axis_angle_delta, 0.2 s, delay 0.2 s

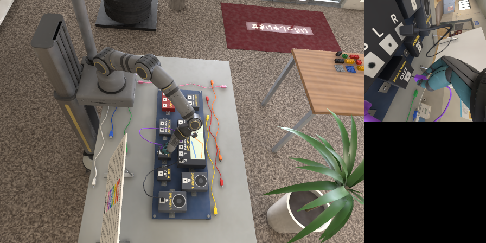R 338 -346 92, -58 21 -79, -34 -94 0, 2, tips 14 30 104, 13 51 105, 6 38 53. Base. Camera 310 -849 1184, 10 51 -85, 99 -1 11

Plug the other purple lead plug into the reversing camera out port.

position: 0.0 0.0 0.0; rotation: 0.01 -0.89 0.46 0.1; gripper: 0.0; thumb: 0.1 1.1 -0.4; index: 0.2 -1.1 -0.4; middle: 0.0 0.0 0.0
base: 0.0 0.0 0.0
